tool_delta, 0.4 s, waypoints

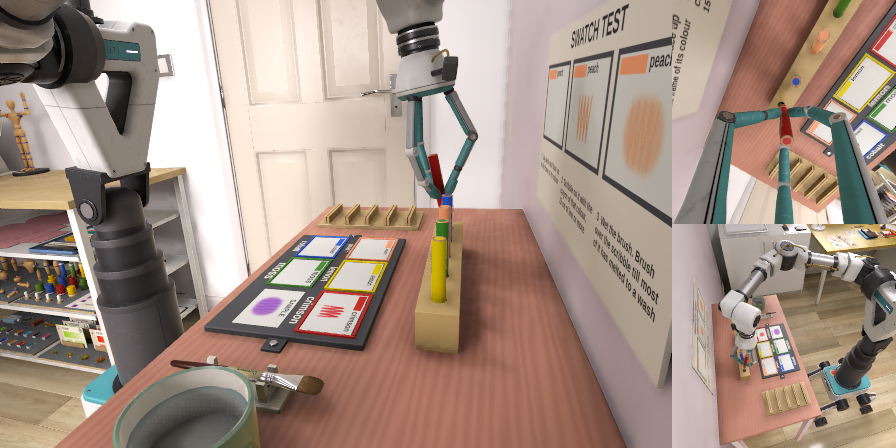R 153 153 614, 14 99 -4, -95 15 29, 9, tips 0 -10 199, 10 6 199, -10 6 199. Camera 1024, -2 31 95, 100 7 0

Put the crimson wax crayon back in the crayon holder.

R494497521501499500491t499513496i480491492m521488490
